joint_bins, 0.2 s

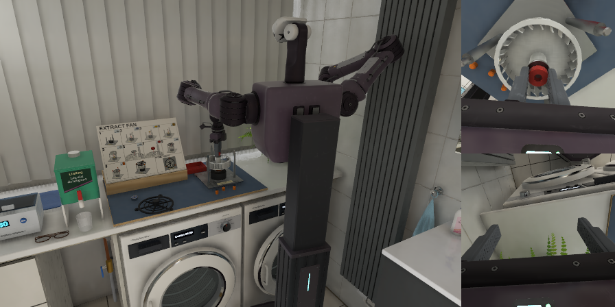R joints -5 132 3 129 -58 29 135, 367 -342 315, 0 0 -100, -9 100 0, 110. L joints 97 26 -113 75 -72 11 13, 567 164 169, 0 0 -100, 80 -60 0, 25. Torso joints 902. Base. Camera -956 533 739, 90 -26 -34, -28 -96 0

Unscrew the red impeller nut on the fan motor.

126 127 128 128 129 126 128 255 127 127 126 127 130 128 215 0 131 128 128 128
